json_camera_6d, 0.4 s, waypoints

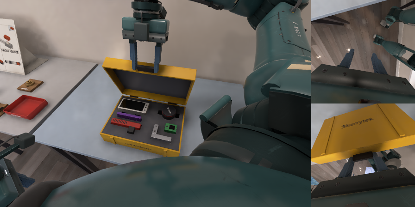R -30 -110 392, -6 82 57, 97 18 -16, 56. L -308 220 330, 2 65 76, 77 47 -42, 52. Base. Head -40 49. Camera 505, 0 -66 -75
{"right": {"position": [-0.030, -0.110, 0.392], "rotation": [0.238, -0.548, 0.802, 0.970, 0.183, -0.162], "gripper": 0.056}, "left": {"position": [-0.308, 0.220, 0.330], "rotation": [0.635, -0.598, 0.489, 0.772, 0.473, -0.424], "gripper": 0.052}, "base": [0.000, 0.000, 0.000], "head": [-0.694, 0.849]}

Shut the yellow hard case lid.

{"right": {"position": [-0.047, -0.031, 0.374], "rotation": [0.234, -0.531, 0.814, 0.970, 0.179, -0.162], "gripper": 0.052}, "left": {"position": [-0.307, 0.221, 0.329], "rotation": [0.636, -0.596, 0.490, 0.771, 0.472, -0.427], "gripper": 0.052}, "base": [0.000, 0.000, 0.000], "head": [-0.691, 0.849]}
